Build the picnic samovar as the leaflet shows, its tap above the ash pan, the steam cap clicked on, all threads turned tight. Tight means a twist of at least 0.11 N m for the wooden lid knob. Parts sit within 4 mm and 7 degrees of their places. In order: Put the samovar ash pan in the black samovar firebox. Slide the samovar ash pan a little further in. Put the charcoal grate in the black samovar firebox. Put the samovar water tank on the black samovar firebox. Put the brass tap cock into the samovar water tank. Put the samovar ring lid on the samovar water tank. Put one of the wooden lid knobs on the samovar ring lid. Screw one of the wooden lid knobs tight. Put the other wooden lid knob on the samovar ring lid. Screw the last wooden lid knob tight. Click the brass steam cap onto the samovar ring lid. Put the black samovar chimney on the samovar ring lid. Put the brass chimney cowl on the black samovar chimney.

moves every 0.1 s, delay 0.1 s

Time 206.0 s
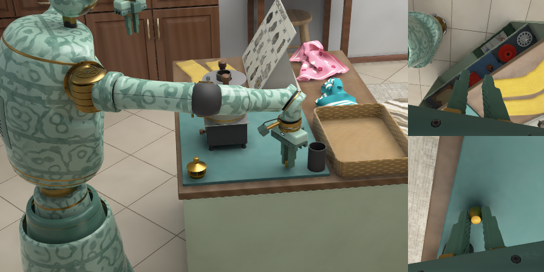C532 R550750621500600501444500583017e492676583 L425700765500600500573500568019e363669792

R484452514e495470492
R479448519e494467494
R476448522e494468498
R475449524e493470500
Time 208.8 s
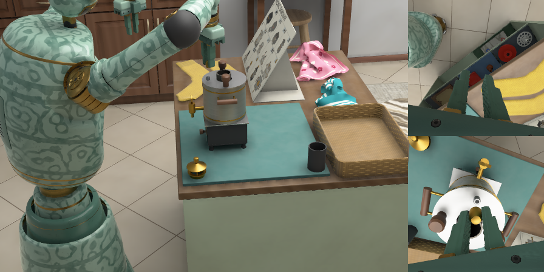C532 R495691663500600501444499583017e480634592 L425700765500600500573500568019e363670792

hold
R499501500
R498503500
R497504500
R497504501501500501500
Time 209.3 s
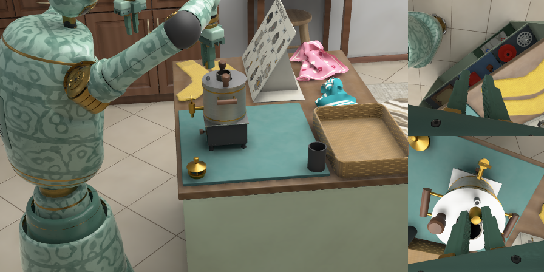C532 R495693663500600501444499583017e480634592 L425700765500600500573500568019e363670792

R498505501
R499505500
R499505500
R499505500
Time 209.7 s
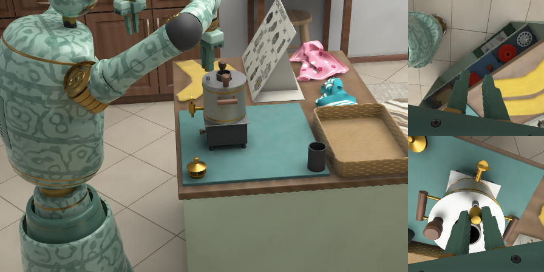C532 R494695664499600502444498583017e481636592 L425700765500600500573500568019e363670792

R500505499
R500505499
R499505500
R499505500
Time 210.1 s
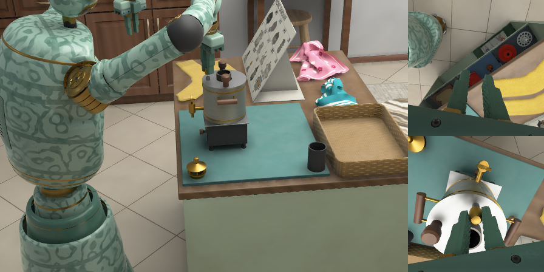C532 R494698664499600502444498583017e481637592 L425700765500600500573500568019e363670792

R500505500
R500504500
R499505500
R499505500
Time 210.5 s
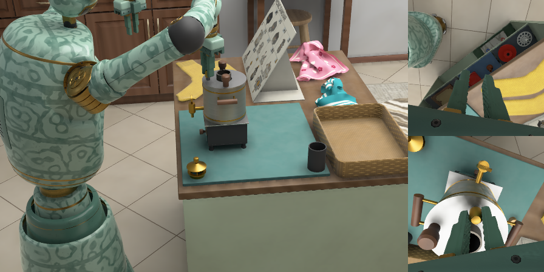C532 R494700664499600502444498583017e482638592 L425700765500600500573500568019e363670792

R500505499
R500505499
R499504500
hold
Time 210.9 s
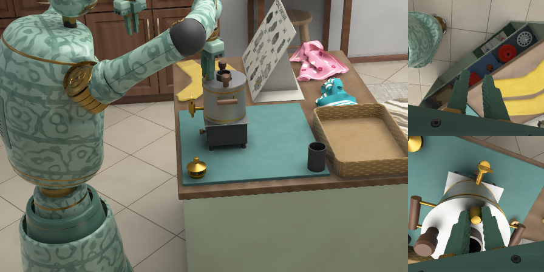C532 R494702664499600502444498583017e483639592 L425700765500600500573500568019e363670792

R500500500
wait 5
R499501500
R499502500
R499504499
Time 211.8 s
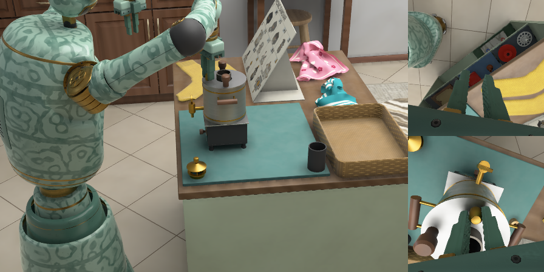C532 R494702664499600502444498583017e483639592 L425700765500600500573500568019e363670792

R499505499
hold
hold
R500500500500500500500
hold
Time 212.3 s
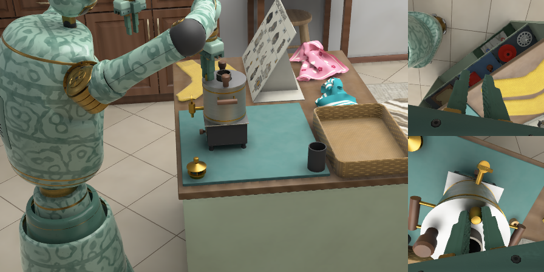C532 R494702664500600502444498583017e483639592 L425700765500600500573500568019e363670792

hold
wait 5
R500500500500500500513
hold
hold
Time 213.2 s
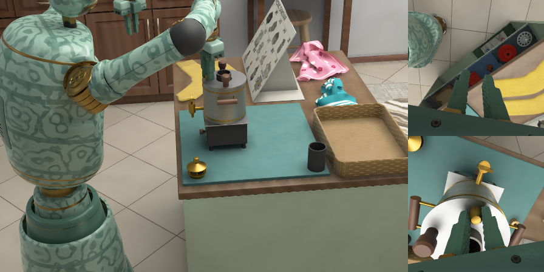C532 R494702664500600501444499583030e483639592 L425700765500600500573500568019e363670792

R499499499
hold
hold
hold
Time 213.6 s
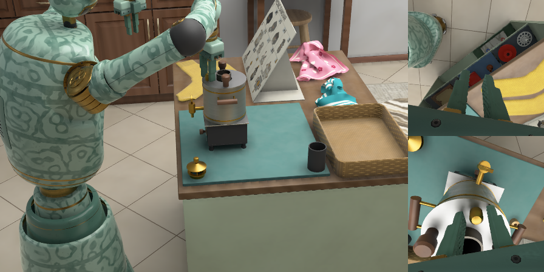C532 R494702664500600502444498583030e483639592 L425700765500600500573500568019e363670792

hold
hold
R499499501
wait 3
R500490499
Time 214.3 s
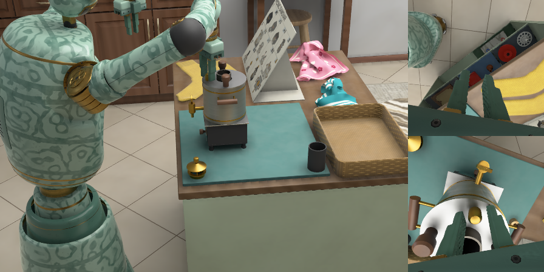C532 R494702664500600502444498583030e483639592 L425700765500600500573500568019e363670792

R503481498500501500500
R512473493501502498500
R524470488503503496540
R539477481504505493540
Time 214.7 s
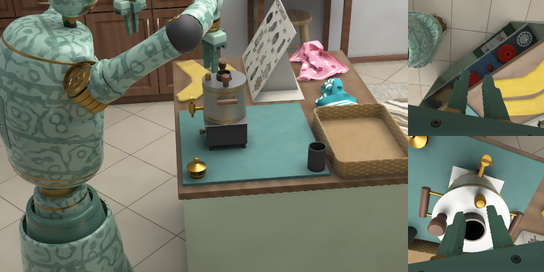C532 R500691661503600504446498584044e480636589 L425700766500600500573500568019e363670792

R550490476504506492530
R554504473504506491500
R554516472504507490500
R551526471504506490500
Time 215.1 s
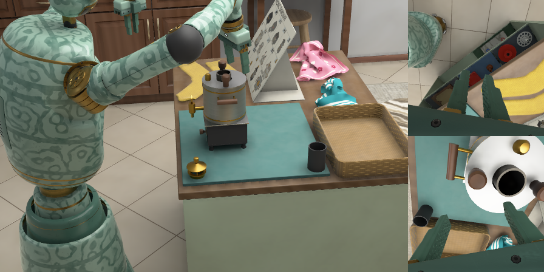C532 R526694649518598510455499589074e482643581 L425700765500600500573500568019e363670792

R548532471503505491500
R545535472503505492500
R544537473503505493500
R544538473502504494500e506523494
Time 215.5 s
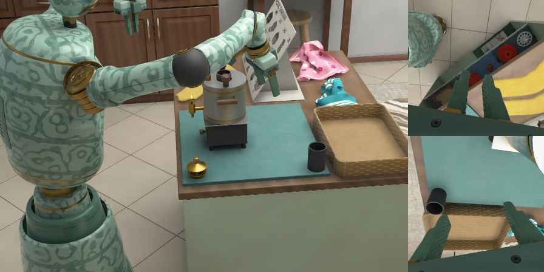C532 R544707638527595513461499592074e485655574 L425700765500600500573500568019e363670792

R544538473501503494500
R543538473501503494500
R543538473502503494500
R539535476502503494500
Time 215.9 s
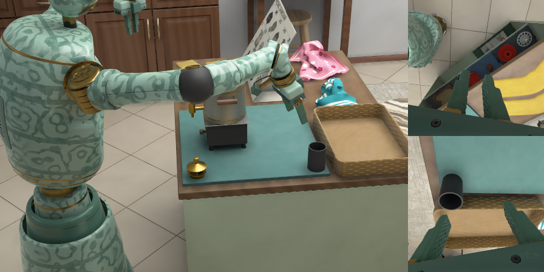C532 R563724627534593513465500594074e488666575 L425700765500600500573500568019e363670792

R534531479501503495500
R521523487501502496500
R510516494
R504510498
